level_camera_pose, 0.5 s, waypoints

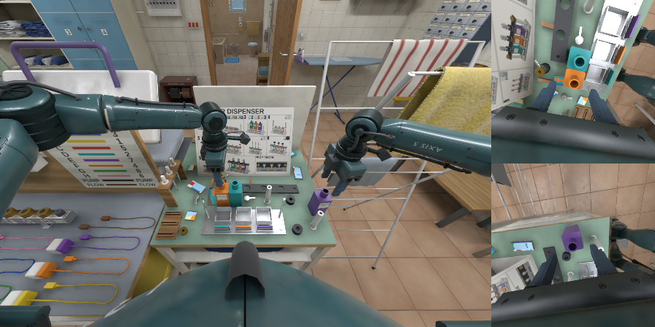R 269 402 332, -1 100 1, 9 1 -100, 62. L -84 405 371, 0 100 0, 0 0 -100, 62. Base. Head 0 44. Camera 565, 0 69 72, 100 0 0
R567601333499600501509501400062 L479601343500600500500500400062 B500500500 E500500

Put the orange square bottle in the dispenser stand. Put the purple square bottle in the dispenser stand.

R567620334500600501509501400062 L479620342499600500499500400062
